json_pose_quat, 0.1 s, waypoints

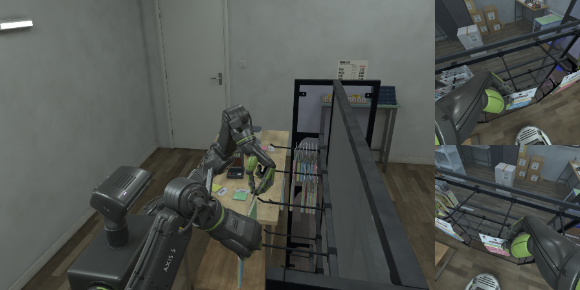R 417 -121 586, -10 48 -87, 99 -3 -13, 0, tips 15 41 124, 24 52 126, 6 53 125, -10 43 56, -22 42 51. L 421 108 584, -14 -46 -87, -99 2 15, 0, tips 16 -40 124, 24 -51 126, 7 -52 125, -10 -43 56, -22 -41 51. Base. Camera 514 -708 1091, -22 89 -40, 97 22 -4
{"right": {"position": [0.417, -0.121, 0.586], "rotation": [0.216, -0.706, -0.662, -0.130], "gripper": 0.000, "thumb": [0.015, 0.041, 0.124], "index": [0.024, 0.052, 0.126], "middle": [0.006, 0.053, 0.125], "ring": [-0.010, 0.043, 0.056], "little": [-0.022, 0.042, 0.051]}, "left": {"position": [0.421, 0.108, 0.584], "rotation": [0.222, 0.689, -0.680, 0.115], "gripper": 0.000, "thumb": [0.016, -0.040, 0.124], "index": [0.024, -0.051, 0.126], "middle": [0.007, -0.052, 0.125], "ring": [-0.010, -0.043, 0.056], "little": [-0.022, -0.041, 0.051]}, "base": [0.000, 0.000, 0.000]}

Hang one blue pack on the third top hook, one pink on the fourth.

{"right": {"position": [0.436, -0.123, 0.573], "thumb": [0.016, 0.050, 0.121], "index": [0.022, 0.046, 0.124], "middle": [0.006, 0.049, 0.123], "ring": [-0.011, 0.042, 0.056], "little": [-0.021, 0.041, 0.052]}, "left": {"position": [0.441, 0.108, 0.570], "rotation": [0.222, 0.690, -0.679, 0.115], "thumb": [0.017, -0.051, 0.120], "index": [0.022, -0.045, 0.123], "middle": [0.006, -0.048, 0.122], "ring": [-0.010, -0.042, 0.056], "little": [-0.021, -0.040, 0.052]}, "base": [0.000, -0.001, 0.000]}
